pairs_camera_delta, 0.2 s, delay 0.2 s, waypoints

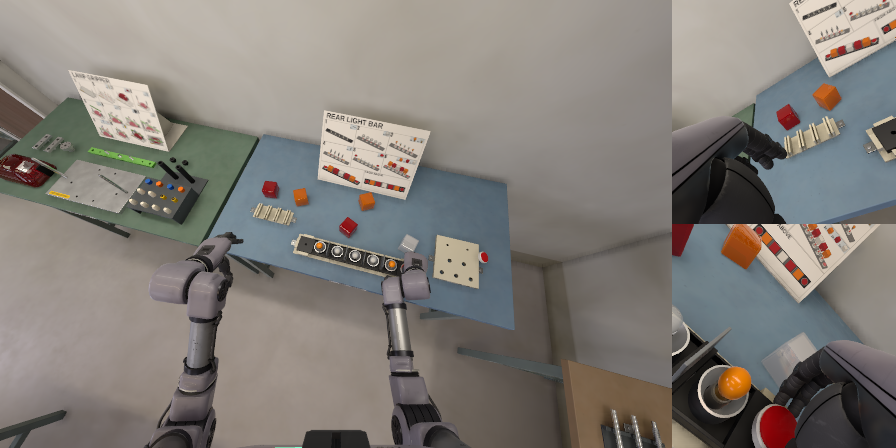R 271 169 855, 15 45 88, 26 -88 40, 39, tips 15 18 125, 23 73 125, 5 73 125, -12 43 56, -28 40 51. L -309 105 677, 0 41 91, 0 91 -41, 96, tips 15 12 123, 26 -105 124, 5 -106 125, -16 -106 122, -40 -102 103. Base. Head 0 66. Camera 892, 0 -41 -91

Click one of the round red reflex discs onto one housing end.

R: position x=-2 y=+2 z=+4 rotation rx=+0.3 ry=-0.2 rz=+0.1 grip=-14 thumb thumb_x=+1 thumb_y=+10 thumb_z=-1 index index_x=+0 index_y=-5 index_z=-1 middle middle_x=+0 middle_y=-5 middle_z=-1 ring ring_x=+0 ring_y=+0 ring_z=+0 little little_x=+0 little_y=+0 little_z=+0 | L: position x=+0 y=+0 z=+0 thumb thumb_x=+0 thumb_y=+0 thumb_z=+0 index index_x=+0 index_y=+0 index_z=+0 middle middle_x=+0 middle_y=+0 middle_z=+0 | base forward=+0 left=+0 turn_left=+0.0
